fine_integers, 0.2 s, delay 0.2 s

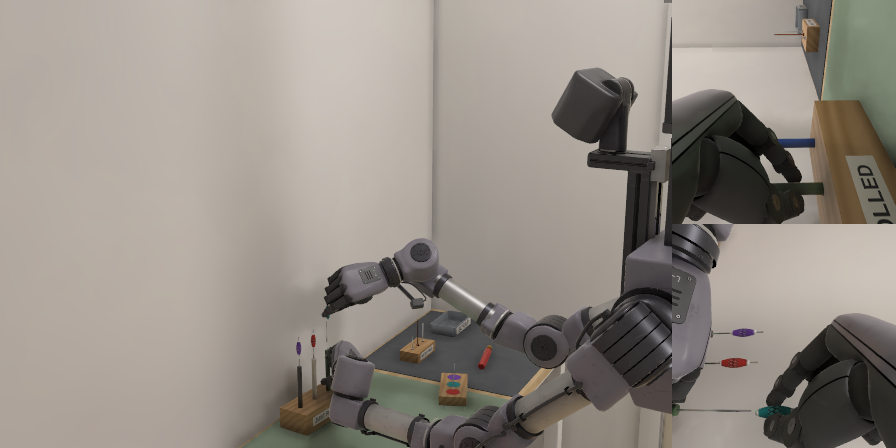R 746 -9 226, 79 12 -60, 5 97 26, 0, tips 14 36 125, 21 55 126, 5 44 67, -11 41 60, -27 39 55. L 744 -5 74, 82 -16 -54, 1 96 -27, 0, tips 14 -35 125, 21 -55 126, 5 -44 69, -12 -41 61, -27 -39 55. Base. Camera -328 1512 882, 55 -80 -24, -82 -57 -2
74593,-937,22622,1944,22198,2645,0,1446,3572,12452,2114,5540,12591,500,4358,6739,-1149,4072,6020,-2739,3880,5458,74440,-515,7432,-1523,21574,-3053,0,1405,-3513,12470,2115,-5543,12583,500,-4375,6875,-1150,-4112,6114,-2733,-3860,5524,0,0,0

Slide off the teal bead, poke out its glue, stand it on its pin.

74468,-4513,23292,1910,22249,2733,0,1577,4228,12277,2111,4934,12373,500,4358,6729,-1135,4029,6049,-2710,3860,5469,73603,-376,7561,-1525,21575,-3053,267,1389,-3263,12488,2116,-5665,12572,500,-4375,6944,-1135,-4066,6182,-2710,-3867,5515,22,5,1
